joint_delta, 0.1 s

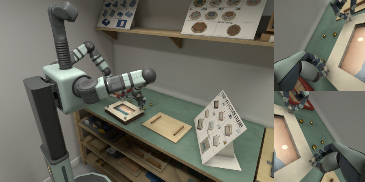R joints 104 30 49 107 31 27 -42, 522 -107 932, 0 0 -100, 94 34 0, 9, tips 12 26 104, 20 49 105, 5 47 105, -8 36 47. L joints 116 14 25 108 13 23 -27, 523 111 932, 0 1 -100, -94 33 0, 9, tips 12 -25 104, 20 -48 105, 5 -46 105, -8 -36 47. Torso joints 826. Base. Camera -276 -909 1617, 62 65 -43, 72 -69 -1

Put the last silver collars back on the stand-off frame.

R495499497498494503497491t501515495i498492497m500494497r500500500 L493498499495497502499491t501486496i498507497m500507496r500500500 B500500500
